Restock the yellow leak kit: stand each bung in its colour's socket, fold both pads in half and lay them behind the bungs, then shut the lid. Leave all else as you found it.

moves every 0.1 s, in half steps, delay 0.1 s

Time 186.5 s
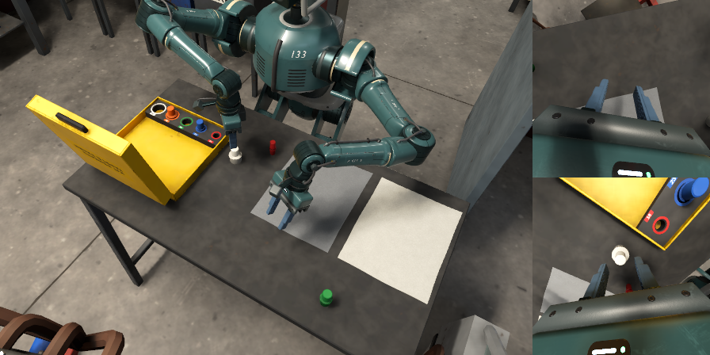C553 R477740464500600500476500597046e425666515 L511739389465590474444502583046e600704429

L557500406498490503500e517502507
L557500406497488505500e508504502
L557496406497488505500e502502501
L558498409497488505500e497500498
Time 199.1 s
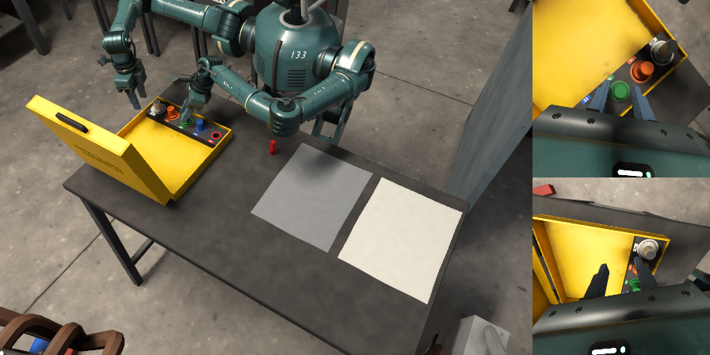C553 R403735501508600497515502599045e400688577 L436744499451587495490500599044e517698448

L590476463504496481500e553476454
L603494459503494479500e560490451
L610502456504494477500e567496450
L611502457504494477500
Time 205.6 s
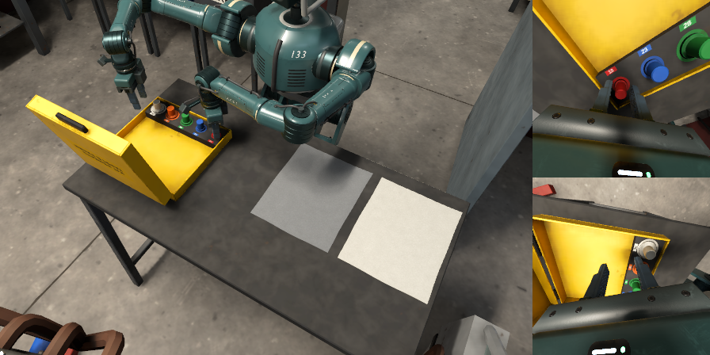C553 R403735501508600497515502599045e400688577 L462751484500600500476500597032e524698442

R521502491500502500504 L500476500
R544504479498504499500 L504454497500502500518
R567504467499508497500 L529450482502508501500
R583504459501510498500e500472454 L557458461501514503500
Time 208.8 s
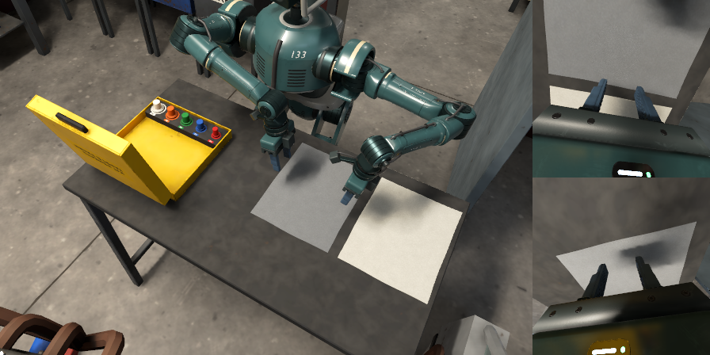C553 R516748446515598491553500585049e451670496 L560748418485598509553500585050e631706452

R505572498 L497566496
R503562499 L501558498
R501546498498500499493 L501542498500500500493
R500526500 L500524500
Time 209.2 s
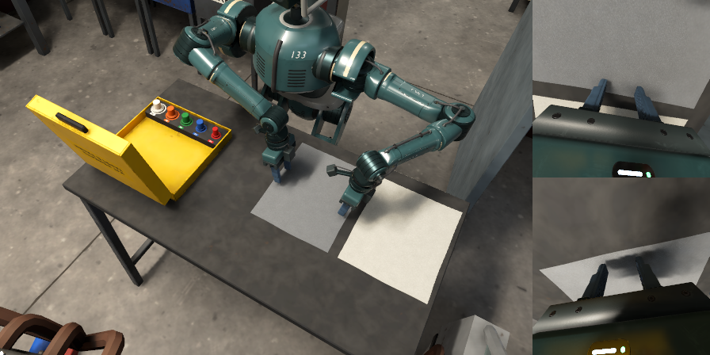C553 R517761446515598490553500585045e453676492 L560760417486599509553500585045e632707452

R500510500500500500490 L500510500500500500491
R498506499 L499508502500500500500
R497508496499500502492 L501508503501500498492
L501510503
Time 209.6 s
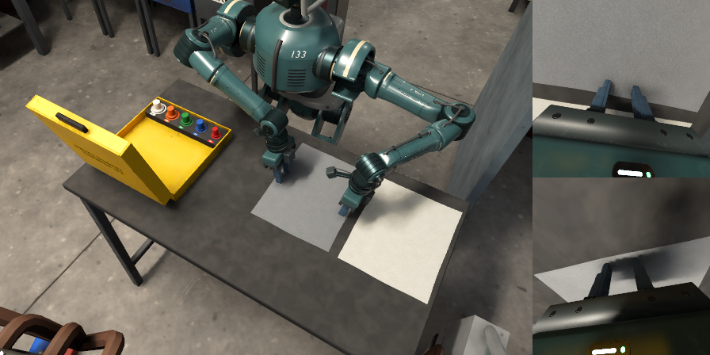C553 R517762447515598491553500585029e453677492 L560760417485599508553501585029e632707452

R496510495499500502492 L500510500503500499493
L500512500
R496512495499500502490 L502512501503500499490
R496510495
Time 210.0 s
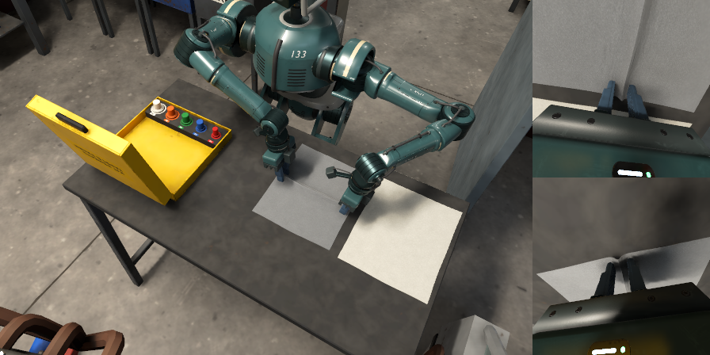C553 R517762447515598491552500585014e453677492 L560760417485599508553501585015e632707452

R496510495499500502493 L501510503503500499493
R496508495499500502493 L501510503503500499493
L502508501
R497506498500500500495
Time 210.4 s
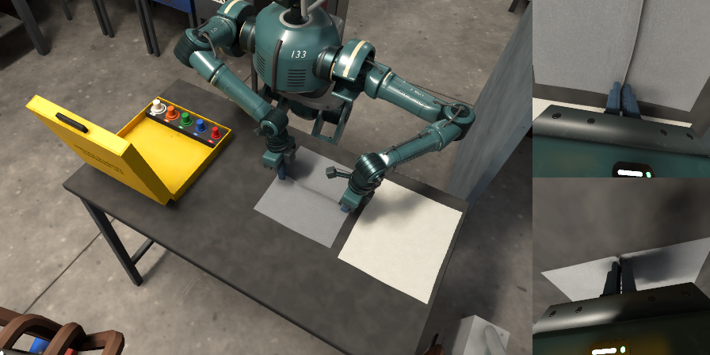C553 R517762446515598490552500585004e453677492 L560760417485599508553501585006e632707452

R497504498e503492502 L502504501
R497496498e503490502 L502498501
R497486498 L500488500500500500495
R498468499 L500468500
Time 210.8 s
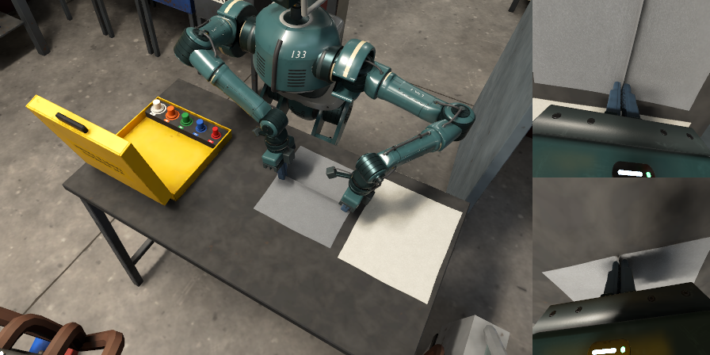C553 R516761446515598491552500585002e453676492 L560760417486599509553500585002e632707452

R500458500 L500456500
R501470503 L500470500
hold
R500500500
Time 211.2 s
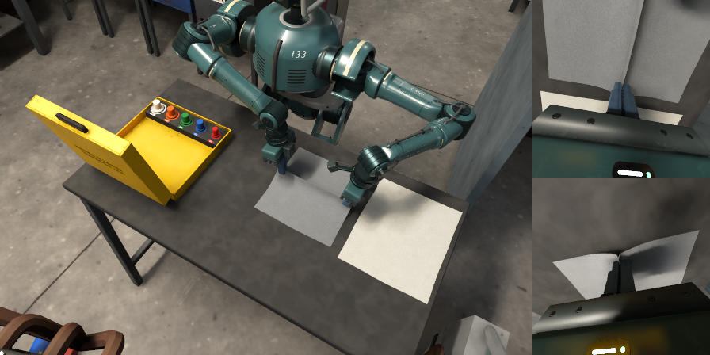C553 R516755446515598490552500585002e452673494 L560753417485599509553500585002e632706452

hold
R500496500 L500496500
R499476497499500502500 L498476499499500502500
R497450496495500504500 L497450496496500503500
R497424496493500505500 L496424495494500503500
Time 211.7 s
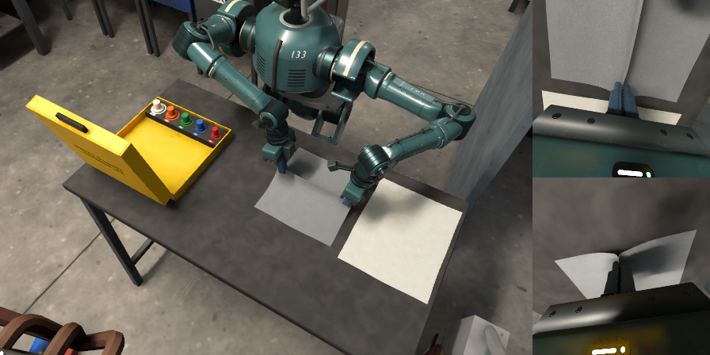C553 R516751446514598490552501585002e452670495 L560750417485598508553501585002e631706452

R496408495493500505500 L494408494493500505500
R487402495493500505500 L486404492493500505500
R473406494492500507500 L474408492492500507500
R449424492492498507500 L448424494490500506500e461480464
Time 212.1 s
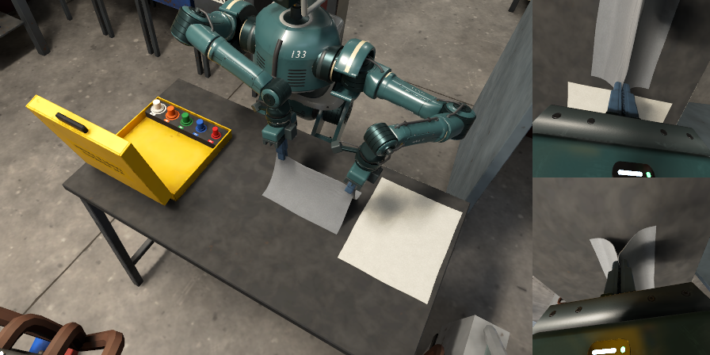C553 R514731445510598484552509585002e451661502 L558730415481598502553508584002e628703448

R426444493490498506500 L425444495490498506500
R407464494491498504500e446484543 L408464496493498505500
R400476494493498505500 L402478495493498505500
R398482493494498506500 L402484495493498505500
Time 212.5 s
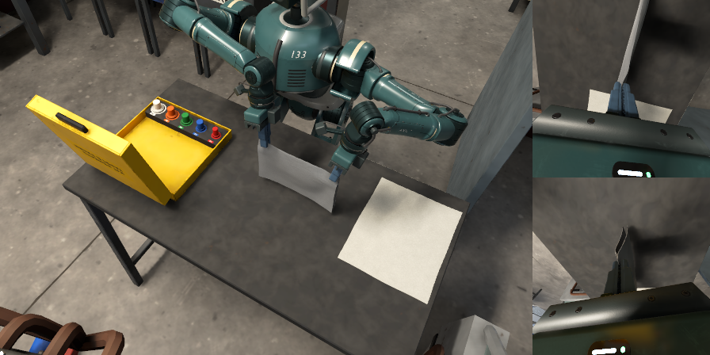C553 R497720443507597477551516585002e440658510 L541719415477597496552515584002e615699437

R398482493493498505500 L401484497492498507500
R400482494493498505500 L401484497492498507500
R400482494493498505500 L401484497491498504500e423480470
R399484496493498505500 L402486500491498504500e421474476
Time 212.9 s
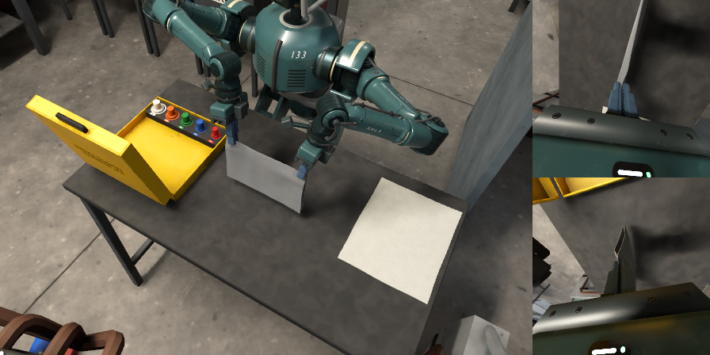C553 R475716441504596472548523585002e428659519 L519715414474596490550522584002e598696429

R398486502493498505500 L400486506493498505500
R399488508494498506500 L400488510494498506500
R401490513495500504500e461512549 L401492513493498505500
R401494518495500504500e462512552 L402496519493498505500
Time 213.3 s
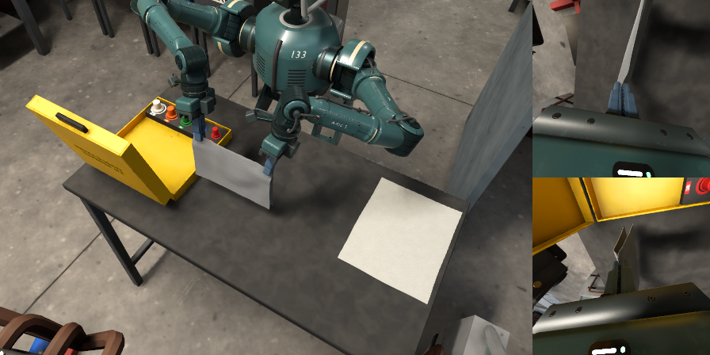C553 R453714442501595468546528584002e418663529 L498713415471595485548528583002e579692426

R402496523495500504500e461518554 L401496525
R404498528496500503500e462522555 L404498528496500503500
R403502533496500503500e466524557 L404502531495500504500
R405502534496500503500e469524556 L405504534495500504500
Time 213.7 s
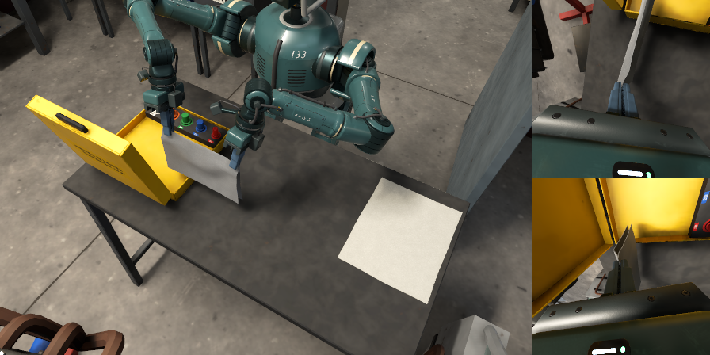C553 R431713447499594465546532583002e410667541 L476712421470594482547531583002e560689427

R405502534496500503500e473524552 L406502537496500503500
R404502536496500503500 L406502537496500503500
R404502536496500503500 L406504537496500503500
R407502535 L405504534496500503500
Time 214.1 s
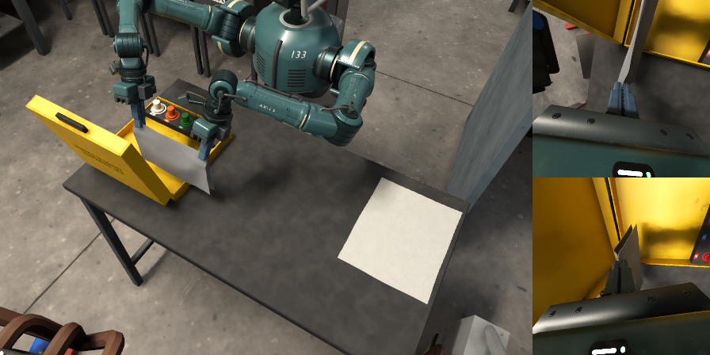C553 R411714455498592462545535582002e404673552 L456713429468593480546534582002e541687433

R407506535498500503500 L405506534495500504500
R410516534496500503500 L411514535e426492550
R421528531 L421528534496500503500e434502548
R448550528 L448550528
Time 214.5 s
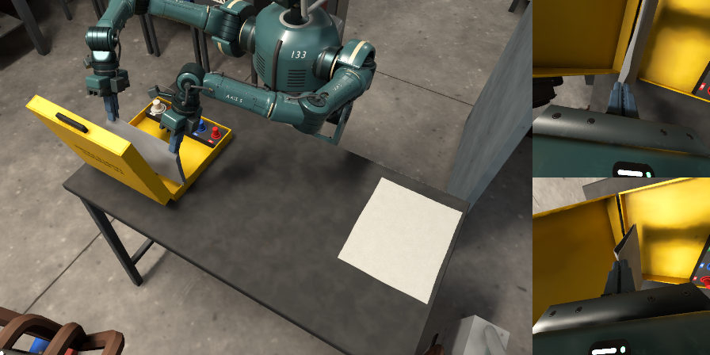C553 R391716463497592460544537581002e401679559 L436715436467592478546536581002e524686444

R478570527502500501500e491526532 L478570527500502500500
R506570533503500499500 L508570534503502499500
R523560545505500498500 L526560544506500497500
R531556552506500497500 L532554550507500495500
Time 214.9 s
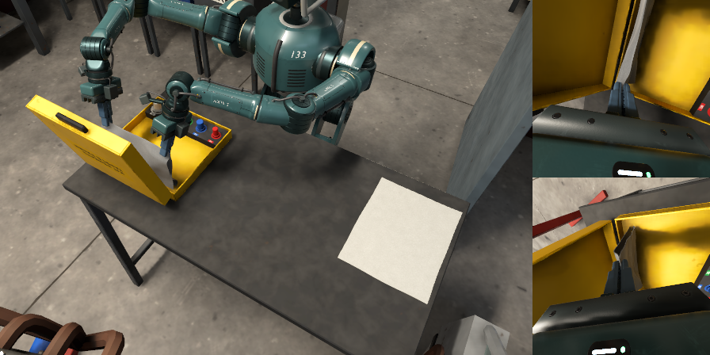C553 R387730470497592461545536582002e399685567 L433729443467592478546536581002e524693442

R532556550507500495500 L532554550507500495500
R532556550507500495500 L531556552507500495500
R533556551507500495500 L532554550507500495500e510522490
R531554552507500495500 L532554553506500497500
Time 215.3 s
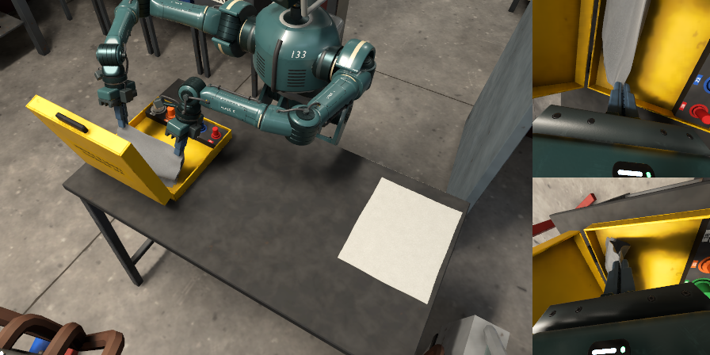C553 R394742481500594466546531584002e399692576 L439741455470594483547530583002e527699439

R531554552507500495500 L532554553506500497500
R532556550507500495500 L532554550507500495500
R532554550507500495522 L530552549507500495522
R527546542506500497500 L527546542505500496500
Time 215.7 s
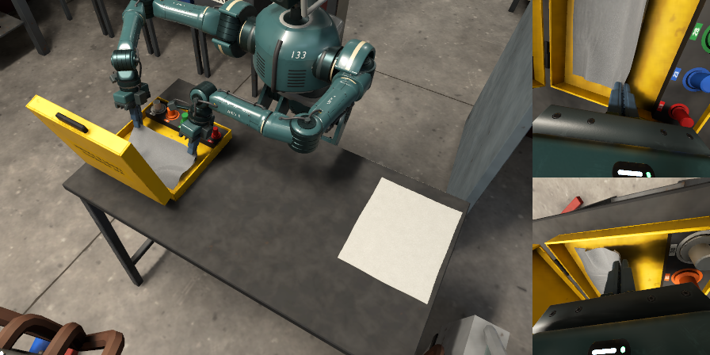C553 R401754492503596471547524585002e400698584 L446753466473596488548524584002e528706438

R520536534504500497500 L522534535504500497500
R511520518 L512518520504500497500
hold
R500502500
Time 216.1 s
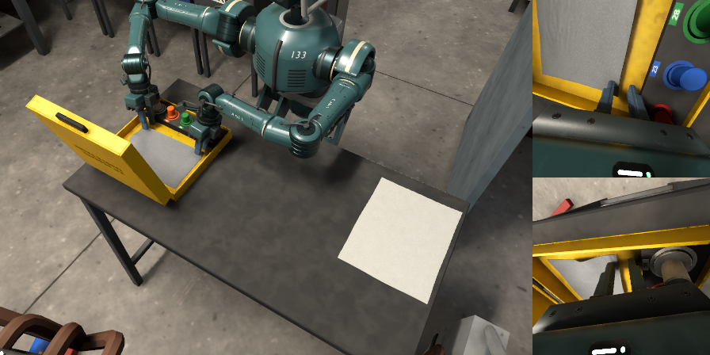C553 R405760498504596473547522585024e401701588 L450758471474596490548521585024e528708438

hold
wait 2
R500478500 L501484503
R500452500 L502458501
R500422500e500494500 L501424498e500454500
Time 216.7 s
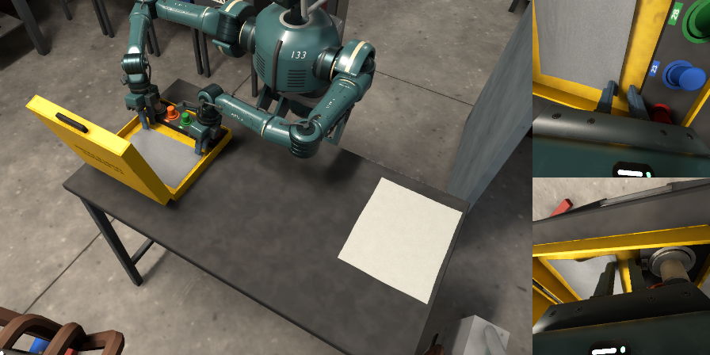C553 R405757498504596473547522586024e402700588 L450756472475596491548521585024e528706438

R506410497502500501526e500472488 L508410493500500500526
R534426485503500499500 L539430480503500499500
R564452467504500497500 L571462464
R586482457505502496500 L588488453504500497500
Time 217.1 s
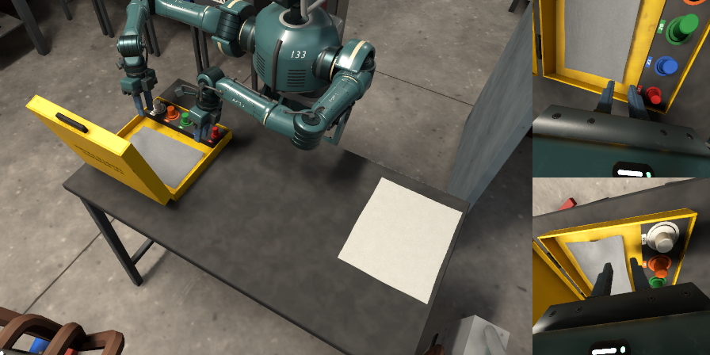C553 R409740496505596474547521586040e401694583 L456741469475596492549520585024e535699434

R593498453504502497500 L592500451505502496500
R594504454504500497500 L594504452505502496500
R595504453504500497500e501452416 L595504453505500496500
R595504453505502496500e509450411 L594504454505500496500
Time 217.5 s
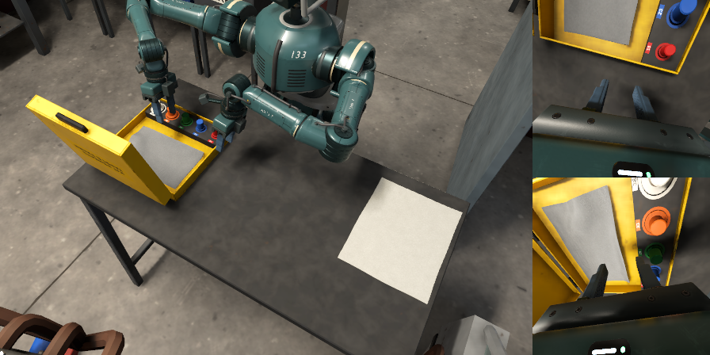C553 R430740486506597477548517586050e400684566 L476740458477597495550517585050e556702426

R594504454505502496500 L593504453504502497500
R593504453504502497500 L593504453504502497500e611510494
R593502453504502497500 L595504453505500496500e611506503
R595502453504500497500 L595504453505500496500e610506512
